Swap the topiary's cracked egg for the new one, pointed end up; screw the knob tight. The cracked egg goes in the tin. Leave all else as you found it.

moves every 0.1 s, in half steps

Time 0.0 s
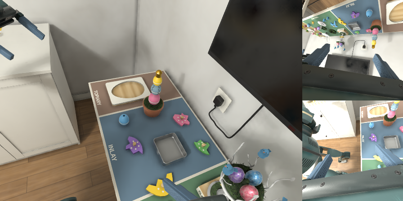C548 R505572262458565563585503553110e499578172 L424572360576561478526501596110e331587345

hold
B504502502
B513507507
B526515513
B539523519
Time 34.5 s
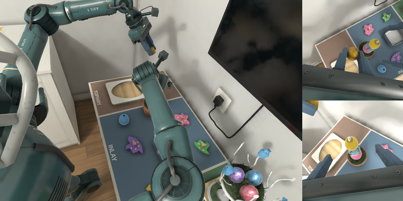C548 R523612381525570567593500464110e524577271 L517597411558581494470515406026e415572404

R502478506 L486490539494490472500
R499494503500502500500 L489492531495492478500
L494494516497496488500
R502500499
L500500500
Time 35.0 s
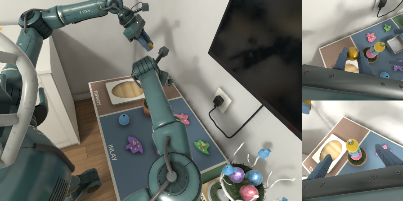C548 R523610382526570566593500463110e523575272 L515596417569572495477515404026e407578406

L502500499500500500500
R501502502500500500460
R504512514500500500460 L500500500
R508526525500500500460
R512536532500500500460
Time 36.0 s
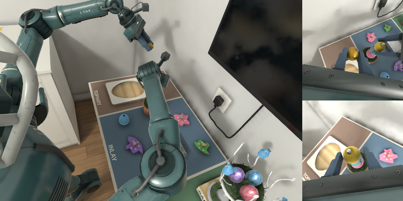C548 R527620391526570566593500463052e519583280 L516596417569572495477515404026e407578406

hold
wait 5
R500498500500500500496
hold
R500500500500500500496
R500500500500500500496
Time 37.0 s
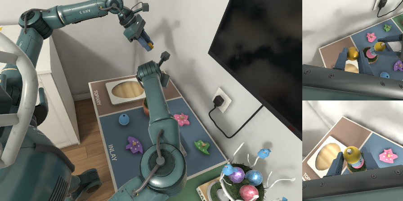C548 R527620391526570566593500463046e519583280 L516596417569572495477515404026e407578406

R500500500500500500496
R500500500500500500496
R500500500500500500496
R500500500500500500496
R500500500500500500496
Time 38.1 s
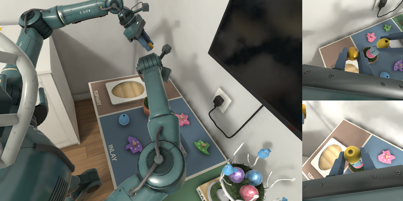C548 R527611391526571566593500463038e518580280 L516596417569572495477515404026e407578406

R499428498
R499440492
R494462466
R488488438500502500500
R486524421
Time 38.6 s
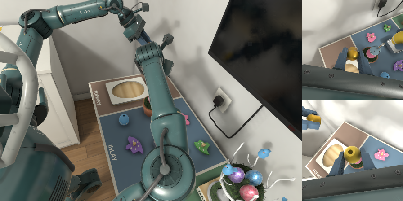C548 R525601382527570566593500462038e520573275 L516596417569572495477515404026e407578406

R485556424e542494432
R487586440
R491602458500502500500
R493612468
R491612469498502501500
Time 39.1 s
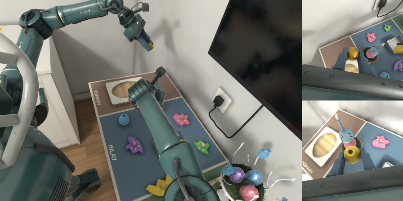C548 R522624369528570566592500461038e529577263 L516596417569572495477515404026e407579406

R493610468
R493608468
R494608470500502500500e517550493
R493606475e513556499
R495600483e508556503
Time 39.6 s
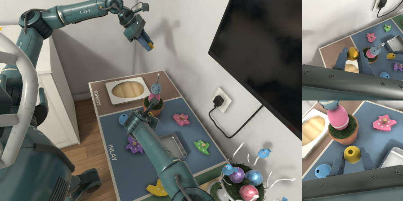C548 R521652362528570565592500460038e533590261 L516596417569572495477515404026e407578406

R498590490
R498568496
R500548500
R500534500
R500526500
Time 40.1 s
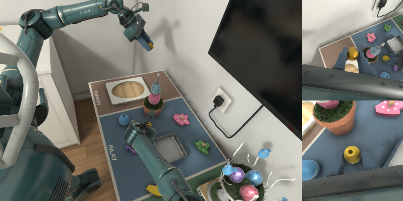C548 R521667361529571565592500460038e534602262 L516596417569572495477515404026e407579406

hold
hold
hold
R500502500500500500520
hold
hold
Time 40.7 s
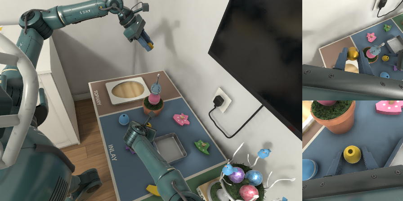C548 R521668361529570565592500460050e534603262 L516596417569572495477515404026e407579406

hold
R499496498
R497486493
R493472483e504474489
R489450474
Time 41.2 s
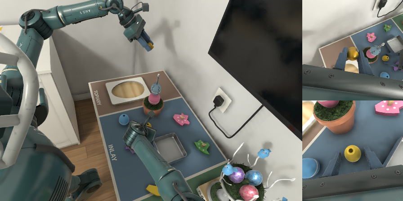C548 R520665360529570565592500460058e534601261 L516596417569572495477515404026e407579406

R490434476
R495422504
R504418535498498501500e487444514
R509418555e478444529
R511418561e475454533
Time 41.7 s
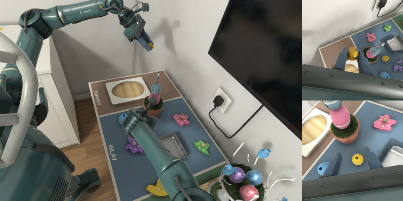C548 R519646363528571565592500461058e533588262 L516596417569572495477515404026e407578406

R512420562500498500500e475466533
R513422560500496500500e474472535
R511426556e473474533
R510436548500498500500
R507452536
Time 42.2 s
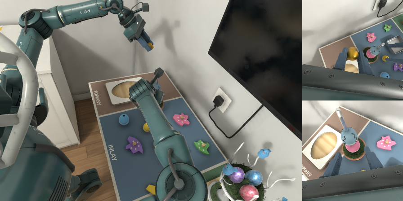C548 R522627378526571565593500463058e526580270 L516596417569572495477515404026e407578406

R506468524
R503484512500500500500
hold
hold
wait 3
R502502499
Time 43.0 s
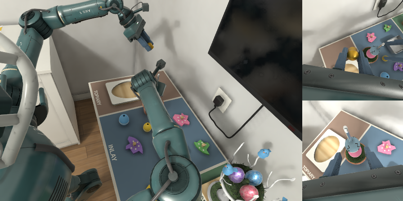C548 R523622381526571565593500463058e524580273 L516596417569572495477515404026e407578406

hold
hold
hold
R501508508500500500503
R505516515
R508526525
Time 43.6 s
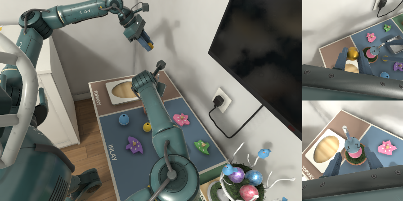C548 R523624382526572565593500463058e524581274 L516596417569572495477515404026e407578406

R510530528
R511532530
R509528526
R510526522
R507520517
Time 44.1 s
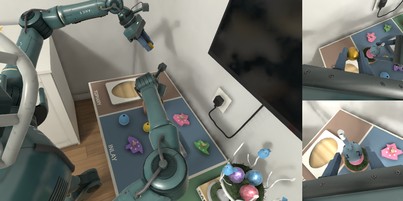C548 R526632389526572565593500463061e521587280 L516596417569572495477515404026e407578406

R504512509
hold
hold
hold
R500498500500500500496
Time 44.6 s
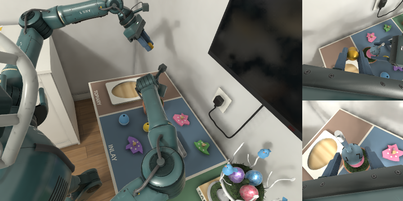C548 R527633391526572565593500463060e520588281 L516596417569572495477515404026e407578406

hold
R500500500500500500496
hold
R500500500500500500496
hold
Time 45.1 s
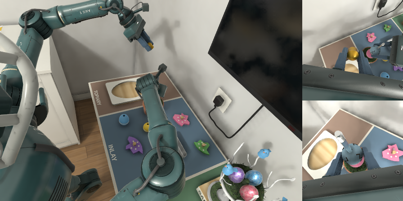C548 R527633391526572565593500463049e520588281 L516596417569572495477515404026e407578406

R500500500500500500496
hold
R500500500500500500496
hold
R500500500500500500496
hold
R500490500
R502476499
R503454501
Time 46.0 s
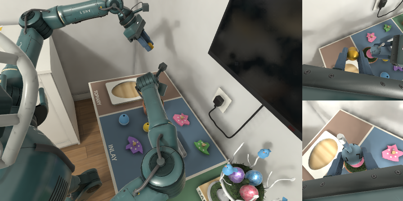C548 R527631391526572565593500463045e520587281 L516596417569572495477515404026e407578406

R503436501
R500424500
R500420500
R500422500
R500424500
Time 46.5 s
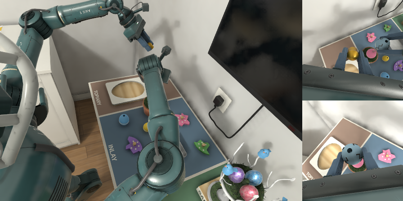C548 R527613391526572565593500463045e518580281 L516596417569572495477515404026e407578406

R502428499
R503436497
R509460476500504500500
R519496448500508500500
R531526421500510500500
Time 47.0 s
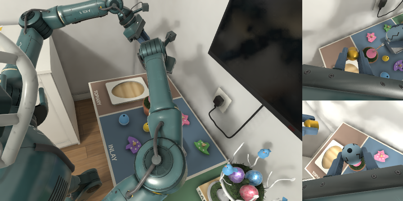C548 R529600385528571564592500461045e518574277 L515596417569572495477515404026e407578406

R534540407500510500500
R535548404500512500500e551496411
R534556407500512500500e542500416
R532566412498512501500
R529576420498512501500
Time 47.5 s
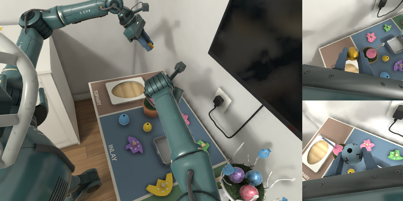C548 R537613362534571562587500451045e531574255 L516596417569572495477515404026e407578406

R525582428498512501500
R524586431500512500500
R524586431500512500500
R524586431500512500500
R521586438498512501500e516538461
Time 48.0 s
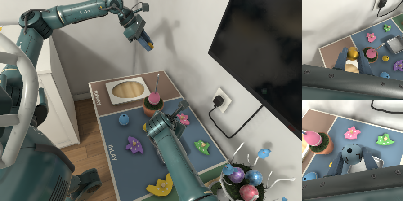C548 R544635343541571558582500442045e538583240 L516596417569572495477515404026e407579406

R518588451498510501500e513542470
R512578467500506500500e509538485
R504558485
R500534496
hold
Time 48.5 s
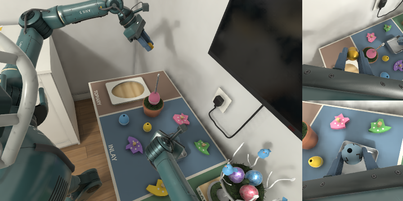C548 R546653336543571555579500438045e540592237 L516596417569572495477515404026e407578406

hold
hold
R500500500
R500502500
R498512501
R497524499
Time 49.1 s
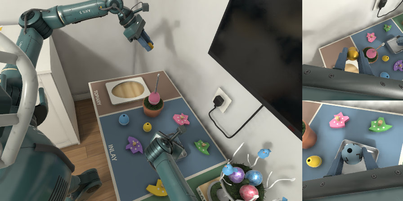C548 R546655336543571555579500438045e540593237 L516596417569572495477515404026e407578406

R497540499
R497548499
R497544499
R497532499e500516509
R500522500
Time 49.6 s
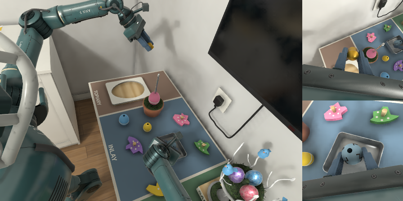C548 R545665336543571555579500438045e540599238 L516596417569572495477515404026e407578406

R500518500
R500512500
hold
hold
R499506498499500503511
hold
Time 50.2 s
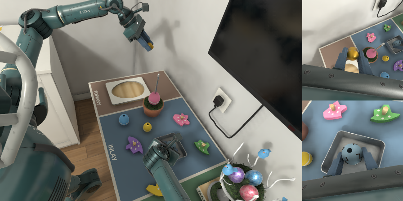C548 R546666336543571556579500438047e540601238 L515596417569572495477515404026e407578406

hold
hold
R500490500
R499474498
R498450496
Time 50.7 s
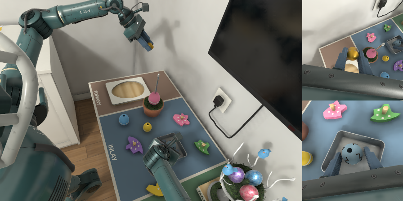C548 R545665335543571555579501438056e540599238 L516596417569572495477515404026e407578406

R495426493e496450491
R477422501500496500500
R446438517499488498500
R418466531500480500500
R400486541500476500500e491490550
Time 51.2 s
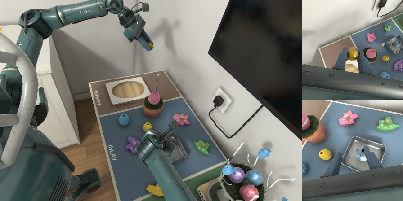C548 R536649338539571558583500445056e539590239 L516596417569572495477515404026e407578406

R395502543500476500500e490500559
R394508546502476499500e486504567
R393510544502474499500e485508565
R392512542500474500500e481510567
R396512541501474502500e479512563
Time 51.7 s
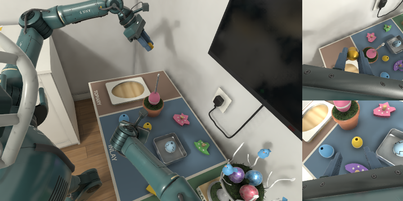C548 R508651350525571566593500464056e536591256 L516596417569572495477515404026e407578406

R403512538501476502500e476510560
R419510530502480499500
R440506522502486499500
R466502512500492500500
R487500506
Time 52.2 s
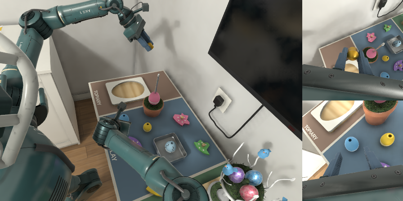C548 R490653357515571569598500479056e531593267 L516596417569572495477515404026e407579406

hold
hold
R502512510500500500504
R504526520
R506538530
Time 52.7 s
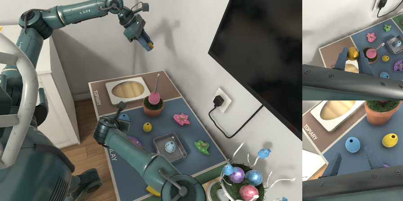C548 R490655359515571569598500479060e530595269 L516596417569572495477515404026e407579406

R509542535
R507542536e488526523
R505536533e489524520
R506528528e489520516
R505524522e490516513
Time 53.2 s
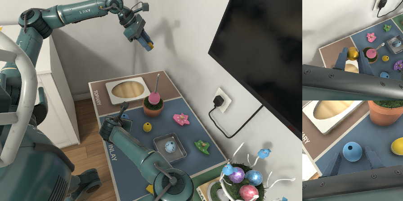C548 R492665368515571569598500479060e527602274 L516596417569572495477515404026e407578406

R504514514e494506507
hold
hold
hold
R500500500500500500496
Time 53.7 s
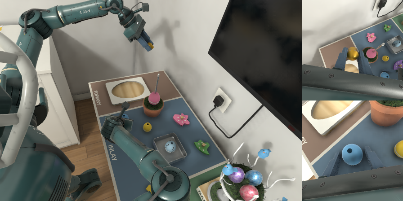C548 R492667369515571569598500479060e526603276 L516596417569572495477515404026e407578406

hold
R500500500500500500496
R500500500500500500496
hold
R500500500500500500496
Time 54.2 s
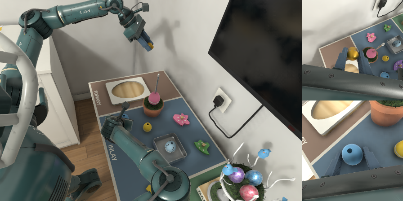C548 R492667369515571569598500479049e526603276 L516596417569572495477515404026e407578406

hold
R500500500500500500496
hold
R500500500500500500496
R500498500
R500484500
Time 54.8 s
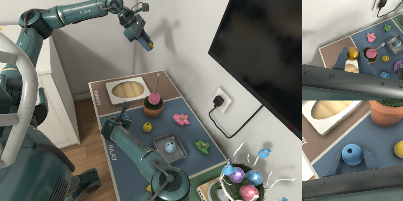C548 R492667369515571569598500479046e526603276 L516596417569572495477515404026e407578406

R500462500
R504434500
R511412504e503440488
R524400509500504500500e502430484
R537398515500506500500e499434483
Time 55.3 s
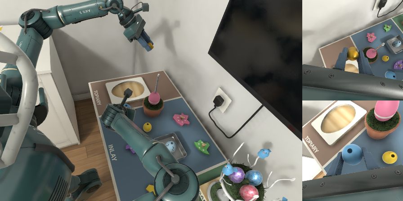C548 R495647371516571569598500478046e527591273 L516596417569572495477515404026e407578406

R549398518500508500500e498442481
R556400519500510500500e498450481
R556402519500510500500e495456485
R556402519500510500500e492460491
R556402519502510499500e489462494
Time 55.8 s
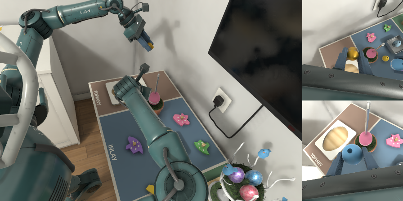C548 R509621375521571567595500470046e526578269 L516596417569572495477515404026e407578406

R556402519502510499500
R554404520502510499500
R554410525500508500500
R549434538499506498500
R542464552
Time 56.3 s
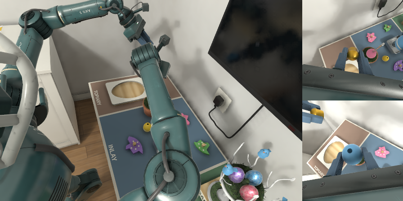C548 R523599382526571566593500464046e521572272 L516596417569572495477515404026e407578406

R528494555502502499500
R521510548
R513520529
R506524513
R501516502
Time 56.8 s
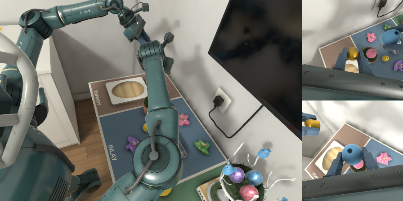C548 R527603391526570566593500463046e516576281 L516596417569572495477515404026e407578406

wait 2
R500500500
hold
R499504498
R498506496
R499508498
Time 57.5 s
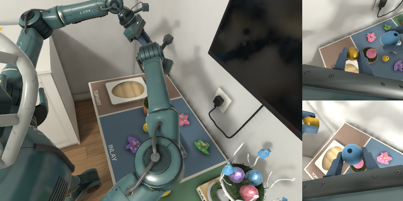C548 R527604390526570566593500463046e516577280 L516596417569572495477515404026e407578406

R500508500
R500510500
R499508498
hold
R500502500
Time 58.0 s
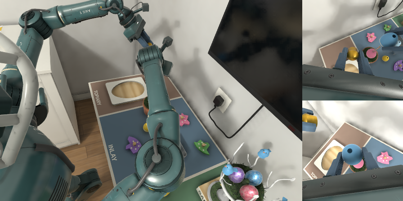C548 R527605390526570566593500463046e517577280 L516596417569572495477515404026e407578406

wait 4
R500498500
hold
hold
hold
R500516500
R500534500
R500556500
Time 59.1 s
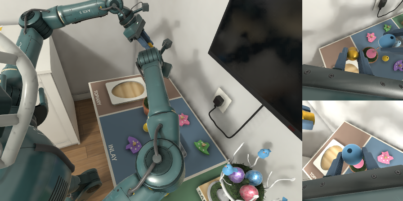C548 R527608391526570567593500463047e518578280 L515596417569572495477515404026e407578406

R500578500
R501584502498500501500
R499576498
R499566498
R499554498
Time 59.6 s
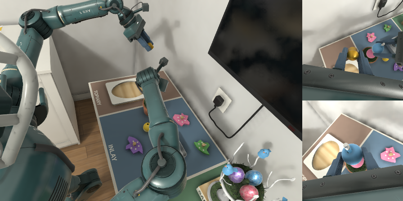C548 R527627391526571566593500463046e520586280 L516596417569572495477515404026e407578406

R500536500
R500526500
hold
R497504499
hold
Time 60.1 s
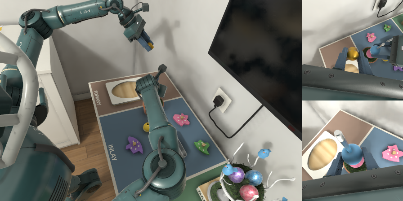C548 R527633391526571566593500463046e521589281 L516596417569572495477515404026e407578406

R500500500
R500500500500500500514
hold
hold
hold
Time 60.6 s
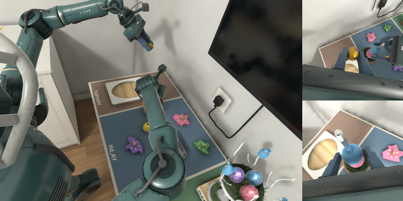C548 R527633391526571566593500463060e521589281 L516596417569572495477515404026e407578406

R499498498
R499488492
R495474483
R489460465
R482458449
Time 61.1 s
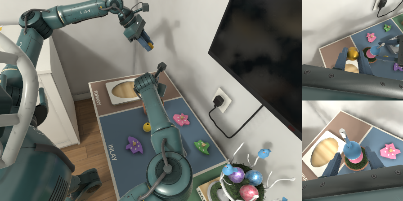C548 R525627385526570566593500463060e523586277 L516596417569572495477515404026e407578406

R480492434
R479536426500502500500
R482566423e532506449
R483572425498502501500e530512452
R483572425498502501500e526518458
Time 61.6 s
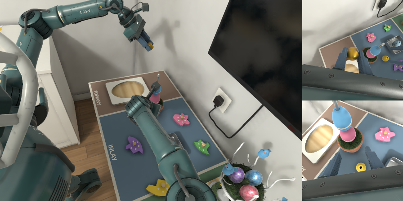C548 R520638367527570566592500462060e531584264 L516596417569572495477515404026e407578406

R482570427
R483564431500502500500
R485558439
R488544453500502500500
R493530468
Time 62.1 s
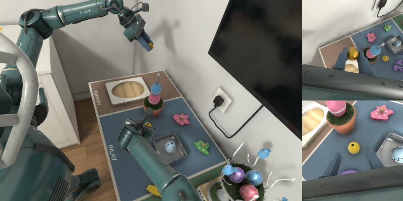C548 R516653351529570565592500460060e536592255 L516596417569572495477515404026e407578406

R495516485
hold
hold
hold
R504512509500500500496
R508526518e497512514
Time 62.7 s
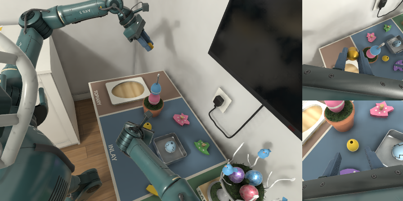C548 R516656351529570565592500460056e537594254 L515596417569572495477515404026e407578406

R510542528500500500496e492522527
R512546534500500500496
R513544536
R514538531
R512530528
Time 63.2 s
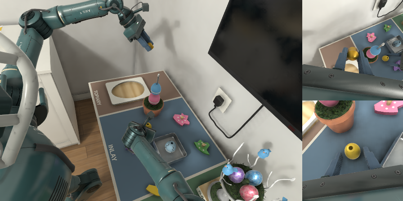C548 R520667359529570565592500460052e535601261 L516596417569572495477515404026e407578406

R510524522
R506514513
hold
hold
hold
R500500500500500500496
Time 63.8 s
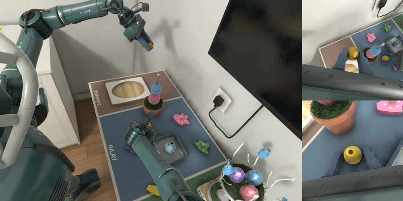C548 R521669362529570565592500460052e534604263 L516596417569572495477515404026e407578406

hold
R500500500500500500496
R500500500500500500496
R500500500500500500496
R500500500500500500496
